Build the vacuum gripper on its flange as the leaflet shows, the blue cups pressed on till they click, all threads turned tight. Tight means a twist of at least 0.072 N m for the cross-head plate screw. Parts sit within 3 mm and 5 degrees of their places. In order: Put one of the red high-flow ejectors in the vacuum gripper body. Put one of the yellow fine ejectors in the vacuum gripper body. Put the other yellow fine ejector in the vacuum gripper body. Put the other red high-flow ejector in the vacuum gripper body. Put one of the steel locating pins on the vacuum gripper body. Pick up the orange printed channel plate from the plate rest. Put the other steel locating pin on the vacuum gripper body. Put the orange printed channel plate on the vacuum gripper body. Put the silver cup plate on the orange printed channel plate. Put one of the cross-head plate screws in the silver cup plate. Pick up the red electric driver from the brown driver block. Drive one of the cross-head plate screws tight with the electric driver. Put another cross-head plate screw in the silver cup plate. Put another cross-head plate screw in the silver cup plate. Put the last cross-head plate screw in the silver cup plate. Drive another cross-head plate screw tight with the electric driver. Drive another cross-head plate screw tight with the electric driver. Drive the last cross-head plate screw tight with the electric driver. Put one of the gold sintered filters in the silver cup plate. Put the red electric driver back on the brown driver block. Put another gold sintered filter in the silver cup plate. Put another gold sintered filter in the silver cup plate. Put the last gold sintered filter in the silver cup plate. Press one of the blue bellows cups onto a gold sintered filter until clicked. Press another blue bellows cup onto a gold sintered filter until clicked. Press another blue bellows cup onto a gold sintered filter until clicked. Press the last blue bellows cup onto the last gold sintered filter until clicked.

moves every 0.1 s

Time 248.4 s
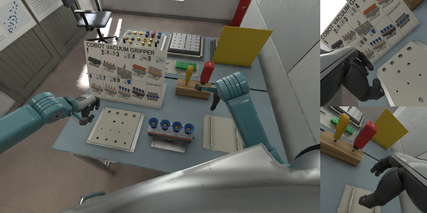C556 R560623341500600500554500584066t515506624i523587626m506588625e579608263 L430634332500600500482500402014t517474606i517432608m506456574e385574249 E483556

hold
hold
hold
hold
hold
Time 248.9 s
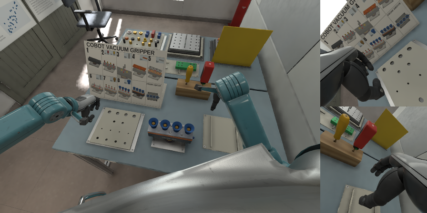C556 R559623341500600500554500584066t515506624i523587626m506588625e578608263 L430634332500600500482500402014t517474606i517432608m506456574e385574249 E483556

done
